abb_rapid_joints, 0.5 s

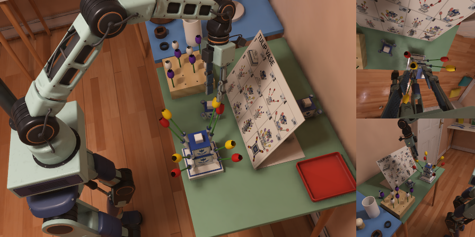R joints -16 45 1 76 -14 75 -3, 550 93 226, -18 -29 -94, 46 -87 18, 43. Torso joints 411. Base. Camera 407 -663 1212, 0 57 -82, 97 -19 -13
MoveAbsJ [-16.5,44.9,1.0,76.1,-14.4,74.7,-3.5], vmax, fine, tool0;
g_MoveTo 42.8;
Set_torso [410.9];
Set_base [0.0,0.0,0.0];

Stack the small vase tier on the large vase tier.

MoveAbsJ [-16.7,43.3,1.2,73.0,-14.1,79.4,-4.3], vmax, fine, tool0;
